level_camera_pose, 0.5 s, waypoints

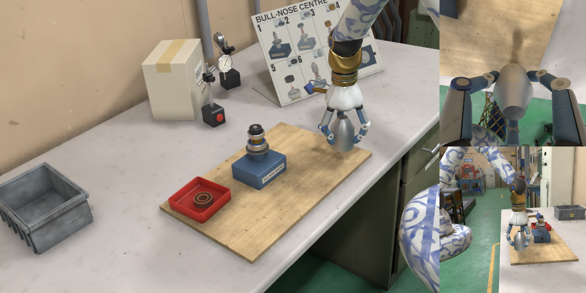R 229 656 1037, -1 100 1, 90 1 44, 51, tips 0 -33 146, 29 18 146, -27 16 146. Base. Camera 736, -7 53 85, 99 12 0
R557664509499600501590501544051t500500500i500500500m500500500 B500500500

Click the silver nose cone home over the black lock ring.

R525636504499600500576500565036t500539479i453472464m545474465
